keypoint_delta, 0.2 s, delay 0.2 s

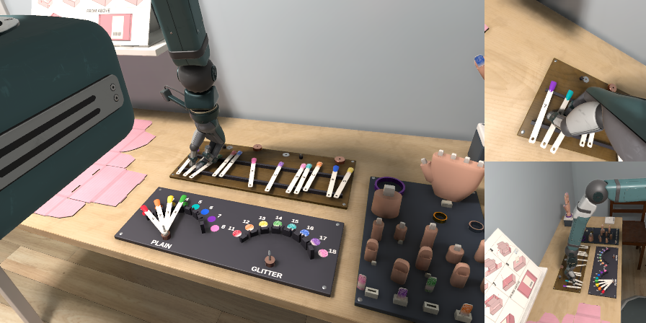R -143 457 658, -39 83 -40, 54 56 63, 0, tips 43 46 119, 20 46 120, 5 40 64. Base. Camera 1273, -5 56 83, 100 9 0

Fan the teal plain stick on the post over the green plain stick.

R500495500500500500500500500t499501500i500500500m500500500 B500500500
